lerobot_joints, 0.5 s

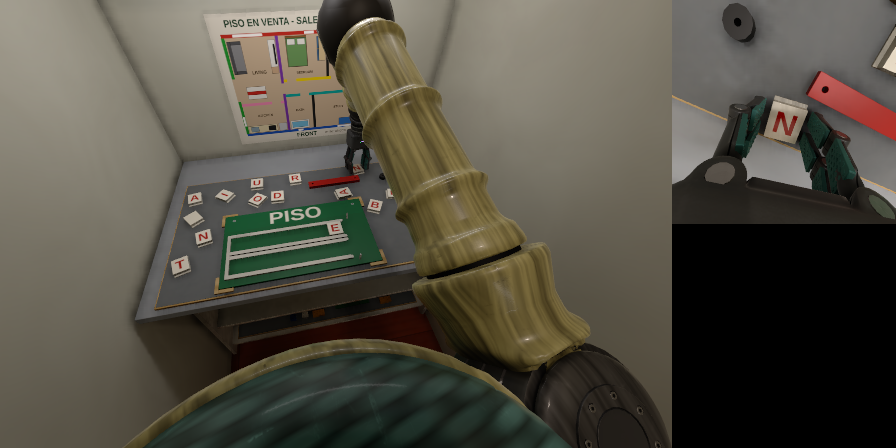R joints 117 3 -27 73 30 -50 -33, 872 -476 36, -1 0 -100, 5 100 0, 57. Torso joints 632. Head -25 48. Camera 122 -34 649, 61 -28 -74, -42 -91 0
{"j1.pos": 116.7, "j2.pos": 2.9, "j3.pos": -26.9, "j4.pos": 73.4, "j5.pos": 29.9, "j6.pos": -50.0, "j7.pos": -33.0, "grip.pos": 51, "t1.pos": 632.4, "pan.pos": -25.0, "tilt.pos": 48.0}

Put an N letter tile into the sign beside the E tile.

{"j1.pos": 117.0, "j2.pos": 2.8, "j3.pos": -26.8, "j4.pos": 73.8, "j5.pos": 30.0, "j6.pos": -49.5, "j7.pos": -33.1, "grip.pos": 36, "t1.pos": 632.5, "pan.pos": -24.9, "tilt.pos": 48.0}
